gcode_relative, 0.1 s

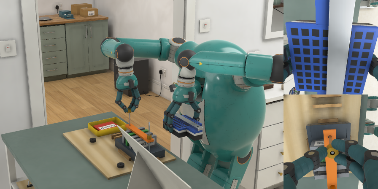R 414 -37 175, -6 0 -100, -100 1 6, 6, tips 0 -13 145, 12 9 146, -12 12 146. L 370 269 202, 6 -1 -100, -100 2 -6, 95, tips 0 58 146, 12 -54 147, -12 -54 147. Base. Camera 1219 1401 797, -49 -81 -32, -86 52 0

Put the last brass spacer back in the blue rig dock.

T1 G91 G1 X0.0 Y0.0 Z-1.7 A0.0 B0.0 C0.0 S0.0
T2 G91 G1 X0.0 Y0.0 Z0.0 A0.0 B0.0 C0.0 S80.5
